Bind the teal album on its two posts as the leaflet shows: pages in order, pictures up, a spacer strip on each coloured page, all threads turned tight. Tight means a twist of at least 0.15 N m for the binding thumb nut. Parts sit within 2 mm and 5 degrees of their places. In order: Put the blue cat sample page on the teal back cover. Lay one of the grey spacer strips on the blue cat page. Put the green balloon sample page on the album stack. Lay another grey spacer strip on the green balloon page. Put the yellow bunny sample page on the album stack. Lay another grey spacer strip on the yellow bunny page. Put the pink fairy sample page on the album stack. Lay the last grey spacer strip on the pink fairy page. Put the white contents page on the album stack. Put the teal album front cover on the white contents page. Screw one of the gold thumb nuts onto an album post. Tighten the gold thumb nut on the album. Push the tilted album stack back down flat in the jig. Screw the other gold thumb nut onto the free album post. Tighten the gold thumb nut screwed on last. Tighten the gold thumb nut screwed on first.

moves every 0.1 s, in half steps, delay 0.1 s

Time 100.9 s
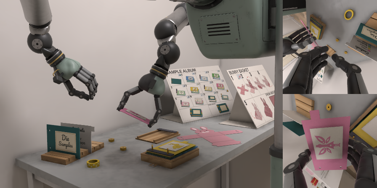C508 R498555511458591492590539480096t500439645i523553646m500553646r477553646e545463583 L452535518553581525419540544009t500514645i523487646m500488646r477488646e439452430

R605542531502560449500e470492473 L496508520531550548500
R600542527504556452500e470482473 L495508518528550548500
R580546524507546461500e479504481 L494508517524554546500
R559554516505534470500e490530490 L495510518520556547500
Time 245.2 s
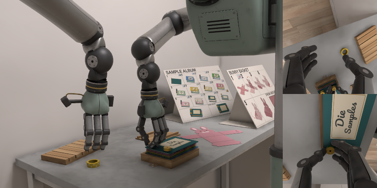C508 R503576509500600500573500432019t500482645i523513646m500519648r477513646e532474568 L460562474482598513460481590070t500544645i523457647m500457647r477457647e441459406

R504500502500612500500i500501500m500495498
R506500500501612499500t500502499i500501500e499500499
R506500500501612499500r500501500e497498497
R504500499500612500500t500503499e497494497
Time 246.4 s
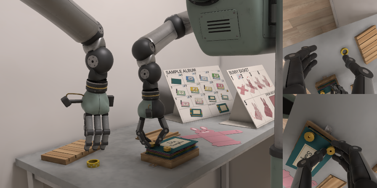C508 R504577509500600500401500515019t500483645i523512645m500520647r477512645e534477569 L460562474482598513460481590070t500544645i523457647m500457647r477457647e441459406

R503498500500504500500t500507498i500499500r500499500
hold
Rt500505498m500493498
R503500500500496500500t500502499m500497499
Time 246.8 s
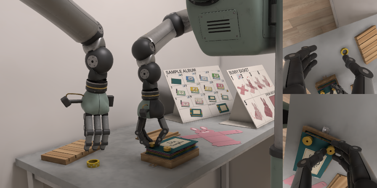C508 R504576509500600500403500525019t500483645i523512645m500519647r477511645e533476568 L460562474482598513460481590070t500544645i523457647m500457647r477457647e441459406

R500500500500492500500t500499500i500501500m500500501r500501500
R500498500500492500500i500502500m500501500r500502500
R501498501500492500500t500499500
R501498501499462501500t500499500i500502500m500501500r500503500e494484497
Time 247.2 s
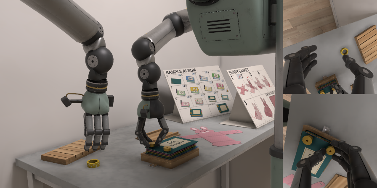C508 R504576509500600500402500520021t500481645i523513645m500521648r477512645e533476568 L460562474482598513460481590070t500544645i523457647m500457647r477457647e441459406

R501498501499422501500t500497500i500504500m500503500r500504500
R501498501500398500500t500494500i500507501m500505500r500508501
R503498500500392500500t500494499i500507501m500503499r500508501e486468488
R503498500499390501500i500506501m500501499
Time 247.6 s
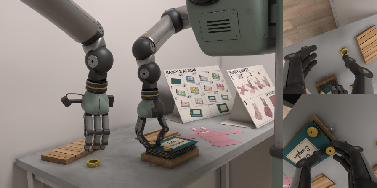C508 R504576509500600500404500471027t500478645i523516645m500523647r477516646e531471567 L460562474482598513460481590070t500544645i523457647m500457647r477457647e441459406

R503498500499388501500t500498500m500499500
R503498500500390500500m500499500r500502500e486464485
R503498500500388500500t500501500i500502500
R503498500500388500500t500501500
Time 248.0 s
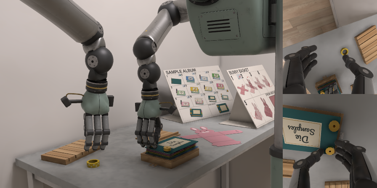C508 R504576509500600500458500409031t500474645i523522646m500524647r477522646e528464564 L460562474482598513460481590070t500544645i523457647m500457647r477457647e441459406

R503498500499390501500e488466481
R503498500499390501500
R503500500500388500500e491476484
R503500500500388500500e496492493
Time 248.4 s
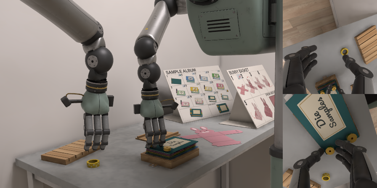C508 R504576509500600500541500409030t500475645i523523646m500523647r477523646e526456560 L460562474482598513460481590070t500544645i523457647m500457647r477457647e441459407

R503498500499388501500e501504501
R503498500499390501500e501502501
R503498500500388500500e500506500
R503498500500388500500e500504500
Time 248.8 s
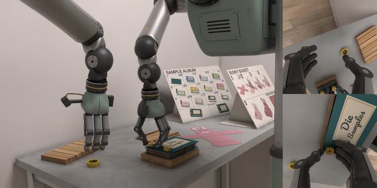C508 R504576509500600500598500481030t500475645i523523646m500523647r477523646e525455560 L460562474482598513460481590070t500544645i523457647m500457647r477457647e441459406

R503498500500388500500e499498499
R503500500500390500500e499498499
R503500500499388501500e500498500
R503500500499388501500e500500500
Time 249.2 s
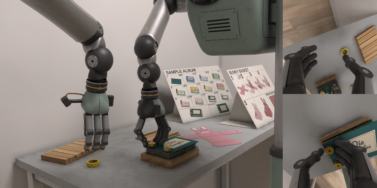C508 R504576509500600500579500561030t500475645i523523646m500523647r477523646e525455559 L460562474482598513460481590070t500544645i523457647m500457647r477457647e441459406

R503498500500388500500e499496499
R503498500500388500500e500504500
R503498500499388501500e501502501
R503498500499388501500e501504501
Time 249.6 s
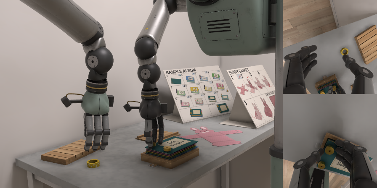C508 R504576509500600500506500600030t500475645i523523646m500523647r477523646e525455559 L460562474482598513460481590070t500544645i523457647m500457647r477457647e441459406

R503498500500390500500
R503498500500388500500
R503498500500394500500
R503500500500432500500
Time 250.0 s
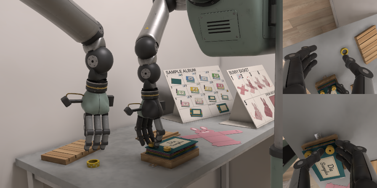C508 R504576509500600500436500577030t500475645i523523646m500523647r477523646e524452557 L460562474482598513460481590070t500544645i523457647m500457647r477457647e441459406

hold
hold
hold
hold
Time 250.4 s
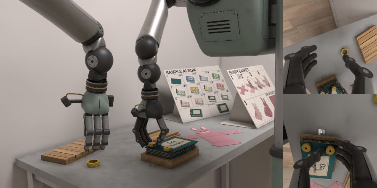C508 R504576509500600500416500555030t500475645i523523646m500523647r477523646e523449555 L460562474482598513460481590070t500544645i523457647m500457647r477457647e441459406

R503498500500504500500t500501500i500499500m500498500r500499500
R501498501500508500500t500505500i500496500m500495500r500496500
Rm500495500
R503500500499510501500t500505500i500496500m500495500r500496500
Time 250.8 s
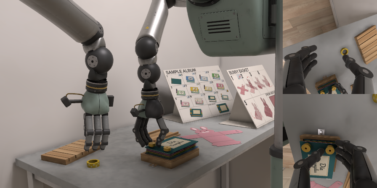C508 R504576509500600500418500558026t500477645i523521646m500521647r477521646e523450555 L460562474482598513460481590070t500544645i523457647m500457647r477457647e441459406

R503500500500548500500t500501500i500499500m500499500r500499500
R503498500500588500500t500510497i500496499m500495498r500496499
R501498499500606500500t500518492i500492497m500490496r500492497
R501500499500610500500t500524488i500489496m500487495r500488496
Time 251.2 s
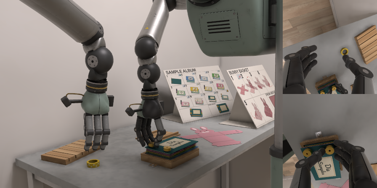C508 R504576509500600500443500582021t500480645i523519646m500518647r477518646e525453558 L460562474482598513460481590070t500544645i523457647m500457647r477457647e441459406

R500498500501610501500t500520490i500492497r500492497
R501498501503612500500t500517493i500495499m500484495r500495499
R501500501501610499500t500512495i500499500r500499500
R501500501500610500500t500510496i500500501m500483495r500501501
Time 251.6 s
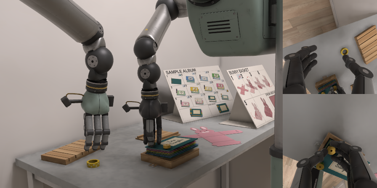C508 R504576508500600500524500597017t500486642i523509643m500521647r477508643e527461563 L460562474482598513460481590070t500544645i523457647m500457647r477457647e441459406

R500498503500610500500t500509497i500502501m500487496r500502501
R501498504500608500500t500507498i500503501m500488497r500503501
R501498501501608501500t500505498i500504501m500489497r500503501e511528509
R501498501501610501500t500504499i500504502m500491498r500504502
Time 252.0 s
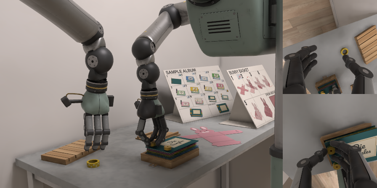C508 R503576509500600500592500538018t500484644i523510644m500520647r477510644e531470567 L460562474482598513460481590070t500544645i523457647m500457647r477457647e441459406

R501498501500612500500t500503499
R503498500500610500500t500502499i500503501m500492498r500503501e508520506
R503498500500610500500t500501499e500500500
R503498500500610500500i500502500m500493498r500503500
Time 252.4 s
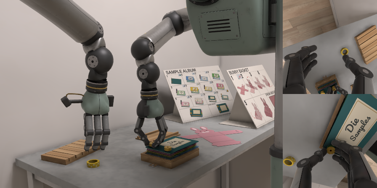C508 R503576509500600500590500456019t500483644i523514645m500520647r477513645e533474568 L460562474482598513460481590070t500544645i523457647m500457647r477457647e441459406

R503498500500612500500t500501500m500492498e499498499
R503500500501612499500t500504499m500491498r500501500e497498497
R503498500501608499500t500509497i500498499m500490497r500497499e496494496
R504498502500610500500t500510496i500497499e501500501
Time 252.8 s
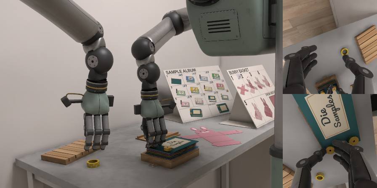C508 R504576509500600500536500407019t500482645i523516645m500519647r477515645e533474568 L460562474482598513460481590070t500544645i523457647m500457647r477457647e441459406

R504500502501610501500e500500500
R503498500500610500500t500508497e500500500
R503498497500612500500t500507498e500500500
R504498499500610500500i500500501e499498499
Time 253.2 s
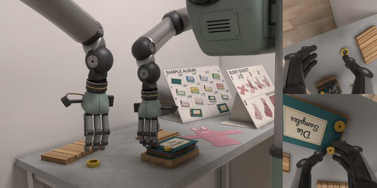C508 R504576509500600500446500416018t500483644i523513645m500519647r477512645e533474568 L460562474482598513460481590070t500544645i523457647m500457647r477457647e441459406

R504498499500610500500t500506498r500500501
R503498500501612499500m500491497e499500499
R503498500501612499500t500505499i500501501m500493498r500501501
R501498499500602500500t500503499i500502500r500502500e506514503
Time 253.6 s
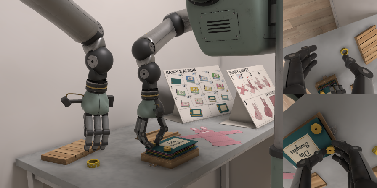C508 R504576509500600500401500485019t500482645i523513646m500519647r477513645e533475568 L460562474482598513460481590070t500544645i523457647m500457647r477457647e441459406

R503500500500562500500t500502499m500494498
R503498500500522500500t500501499i500503500r500503500
Rm500495499r500502501
Rt500504498i500501500m500494498r500500501
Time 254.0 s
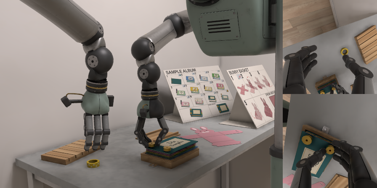C508 R504576509500600500403500523020t500481645i523516646m500518647r477515645e534477569 L460562474482598513460481590070t500544645i523457647m500457647r477457647e441459406

Rt500508498i500498500m500492498r500498500
Rt500511497i500496499m500490497r500496499
hold
Rt500509497m500491497
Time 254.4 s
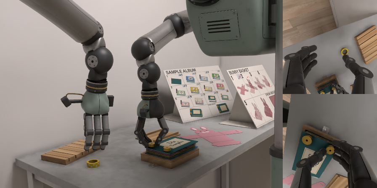C508 R504576509500600500403500523018t500483645i523514645m500519647r477513645e534477569 L460562474482598513460481590070t500544645i523457647m500457647r477457647e441459406

Rt500505498i500500501m500492498r500501500
Rt500503499i500502501m500493498
Rt500502500r500503501
R503498500t500502499i500502500m500494498
R503498500500498500500t500501499i500501500m500497499r500501500
R503498500500494500500t500501500i500499500m500501500r500499500
R503498500500492500500t500500499i500499500
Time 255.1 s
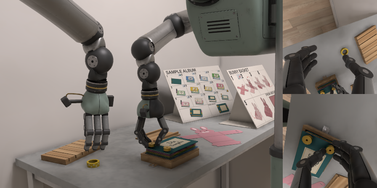C508 R504576509500600500402500522020t500481645i523515646m500519647r477515646e534477569 L460562474482598513460481590070t500544645i523457647m500457647r477457647e441459406

Ri500501500m500501500r500500499
R503498500501476501500t500499500m500501500r500501500
R501496501501436501500i500502500m500501500r500502500
R501496501499408501500t500495500i500505500m500505500r500506500
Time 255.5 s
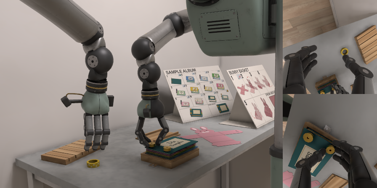C508 R504576509500600500400500496023t500480645i523516646m500521647r477515646e533475568 L460562474482598513460481590070t500544645i523457647m500457647r477457647e441459406

R503498500497396500500t500494500i500506501m500504500r500507501e490468495
R503498500500390500500i500506501m500502500r500506501
R503498500500390500500t500498500m500500499r500504501
R503498500499390501500m500499499e488468487
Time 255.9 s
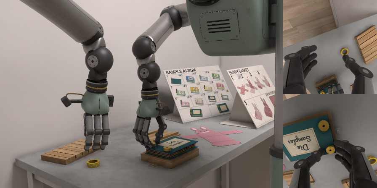C508 R504576509500600500427500432031t500475645i523521647m500524647r477521646e531470567 L460562474482598513460481590070t500544645i523457647m500457647r477457647e441459406

R503498500499390501500r500502500
R503500500500390500500
R503500500500390500500e488468484
R501498501500388500500
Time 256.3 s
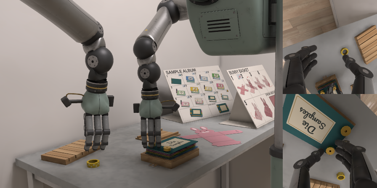C508 R504576509500600500513500401030t500475645i523522647m500523647r477523646e527461563 L460562474482598513460481590070t500544645i523457647m500457647r477457647e441459406

R503498500500388500500e487462480
R503498500499390501500
R503498500499390501500e496484493
R504498502500390500500e500498500
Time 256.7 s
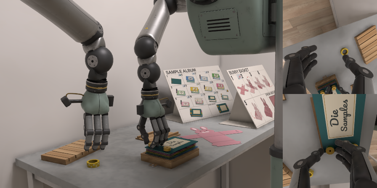C508 R504576509500600500583500444030t500475645i523522647m500523647r477523646e525455560 L460562474482598513460481590070t500544645i523457647m500457647r477457647e441459407

R504498502500390500500e500500500
R503500500500388500500e500506500
R501498499499388501500e500500500
R501498499499390501500e500498500
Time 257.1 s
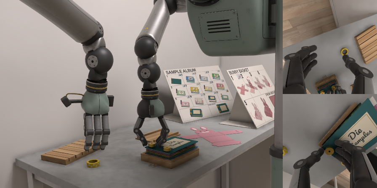C508 R504576509500600500597500526030t500475645i523522647m500523647r477523646e525455560 L460562474482598513460481590070t500544645i523457647m500457647r477457647e441459406

R503498500500390500500e499496499
R506500500500390500500e500504500
R503498500500388500500e500502500
R503500500499388501500e501506501
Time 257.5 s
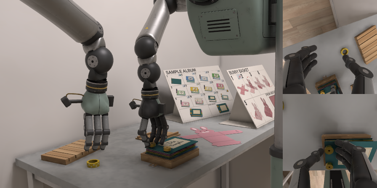C508 R504576509500600500545500589030t500475645i523522647m500523647r477523646e525454559 L460562474482598513460481590070t500544645i523457647m500457647r477457647e441459406

R503498500499390501500e501504501
R503498500500390500500e499498499
R503498500500390500500
R503500500499390501500
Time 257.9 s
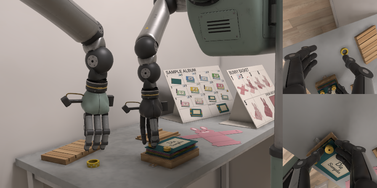C508 R504576509500600500463500593030t500475645i523522647m500523647r477523646e525453558 L460562474482598513460481590070t500544645i523457647m500457647r477457647e441459406

R501500501499390501500
R501498501500414500500
R503498500500460500500
R503498500500490500500
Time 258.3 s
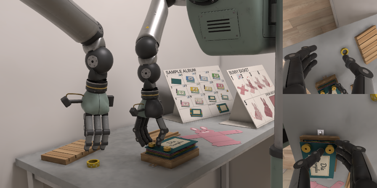C508 R504576509500600500418500557030t500475645i523522647m500523647r477523646e523448555 L460562474482598513460481590070t500544645i523457647m500457647r477457647e441459406

hold
hold
hold
R501500499500506500500t500502500i500498500m500498500r500499500
R500500497500510500500t500505500i500494500m500495500r500495500
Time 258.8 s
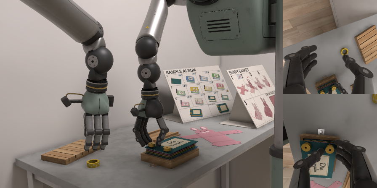C508 R504576509500600500417500556030t500475645i523522647m500523647r477523646e523448554 L460562474482598513460481590070t500544645i523457647m500457647r477457647e441459407

Rt500505500
R501500501500510500500t500505500m500495500r500495500
R503500500500548500500t500503499i500498499m500499500r500499500
R504498499500588500500t500512495i500494498m500494498r500495498
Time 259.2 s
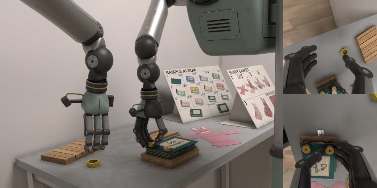C508 R503576509500600500424500565022t500479645i523517647m500519647r477518646e523450556 L460562474482598513460481590070t500544645i523457647m500457647r477457647e441459407

R503498500500606500500t500520491i500490496m500490496r500491496
R503500500501610501500m500489496
R501498501503610500500t500516494i500494498m500488496
R500498503501610499500t500512496m500486496r500498501
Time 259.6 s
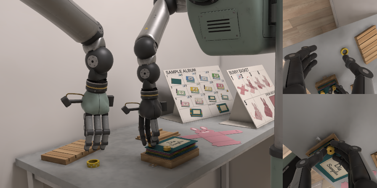C508 R504576508500600500494500600017t500485643i523508643m500520647r477510643e526458561 L460562474482598513460481590070t500544645i523457647m500457647r477457647e441459407

R500500503500610500500t500510497i500500501r500500501
R500500503501610501500t500508497i500501501m500489497r500501501
R501498501501610501500t500504498i500503501m500490497r500502501
R501500501500610500500t500502500i500504502m500492498r500504502e510528510
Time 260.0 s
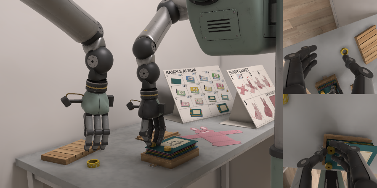C508 R503576508500600500570500572018t500485643i523508644m500521647r477510644e529466565 L460562474482598513460481590070t500544645i523457647m500457647r477457647e441459407

R503500500500610500500t500500501i500504502m500493498r500505502
R503498500501610499500t500499500i500504501
R503498500500610500500i500503501m500494499r500503501
R501500499500610500500t500499500
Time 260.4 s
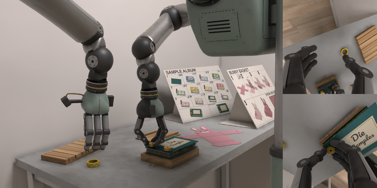C508 R503576509500600500600500506019t500483644i523511646m500520647r477514646e531470567 L460562474482598513460481590070t500544645i523457647m500457647r477457647e441459406

R501500499500608500500m500495498r500502500e501508499
R503500500500610500500t500501500m500493498r500501500e500498500
R503500500500612500500t500502500e500500500
R503498500500610500500t500503500i500499500m500493498r500499500e500500500
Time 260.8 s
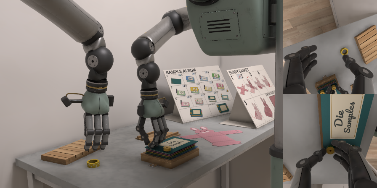C508 R503576509500600500563500422020t500482644i523513646m500519647r477516646e532474568 L460562474482598513460481590070t500544645i523457647m500457647r477457647e441459406

R501498501501610499500t500504499e501504501
R501500501500610500500e500500500
R503500500500610500500t500502499m500495498e501502501
R503500500500610500500t500501500i500501500m500495499e499498499
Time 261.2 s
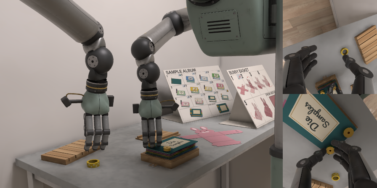C508 R503576509500600500485500401019t500482645i523512646m500519647r477515646e532474568 L460562474482598513460481590070t500544645i523457647m500457647r477457647e441459406

R503500500500610500500m500496499r500501500
R503498500500610500500t500501500e499496499
R503500500500612500500i500501500m500497499
R503500500501610499500e503510500
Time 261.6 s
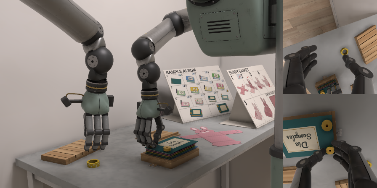C508 R504576509500600500422500437020t500481645i523513646m500519647r477516646e532474568 L460562474482598513460481590070t500544645i523457647m500457647r477457647e441459406

R503500500500610500500e499500499
R503500500500602500500
R503500500500562500500t500503499m500496499
R503500500500522500500
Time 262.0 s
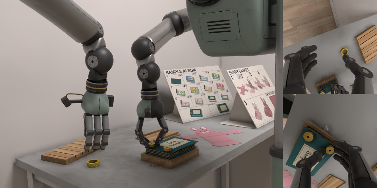C508 R504576509500600500401500514020t500480645i523514646m500519647r477516646e533476568 L460562474482598513460481590070t500544645i523457647m500457647r477457647e441459406

Rt500504499
Ri500499500
R503498500500498500500t500503499m500497499
R503498500500494500500t500501500i500499500m500499500e496494496
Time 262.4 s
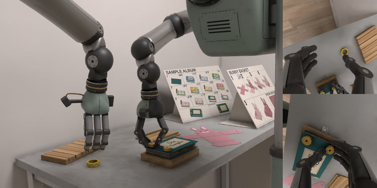C508 R504576509500600500403500524020t500481645i523514646m500518647r477516646e533477568 L460562474482598513460481590070t500544645i523457647m500457647r477457647e441459406

R503500500500492500500t500499500i500501500m500501500e496494496
R500500500500494500500i500502500r500501500e497496497
R500498500499490501500t500498500m500501500r500502500
R501498501499456501500i500502500m500501500
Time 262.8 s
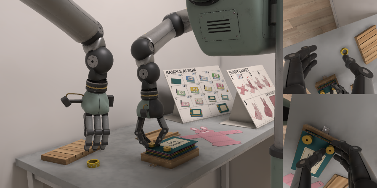C508 R503576509500600500402500518022t500479645i523514646m500519647r477516646e533475568 L460562474482598513460481590070t500544645i523457647m500457647r477457647e441459406

R501498501500420500500t500497500i500504500m500503500r500504500
R503498500500400500500t500496500i500507500m500504500r500505500e486468491
R503498500499392501500i500507500
R503498500499390501500
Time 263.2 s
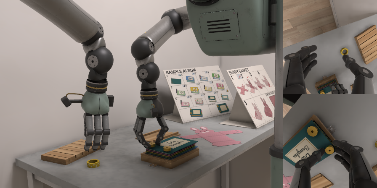C508 R503576509500600500405500468027t500477645i523518646m500522647r477520646e531471567 L460562474482598513460481590070t500544645i523457647m500457647r477457647e441459406

R504498499500390500500t500499499m500500499e486468485
R503498500500390500500
R503498500499390501500e486466483
R504500502499388501500
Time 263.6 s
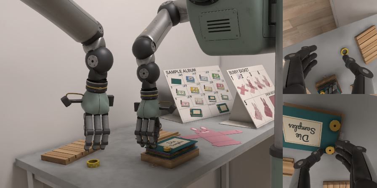C508 R503576509500600500471500404030t500475645i523523646m500523646r477522646e528462564 L460562474482598513460481590070t500544645i523457647m500457647r477457647e441459406

R503498500499388501500
R503498500500390500500e485464475
R503498500500388500500
R501498501500388500500e496490493
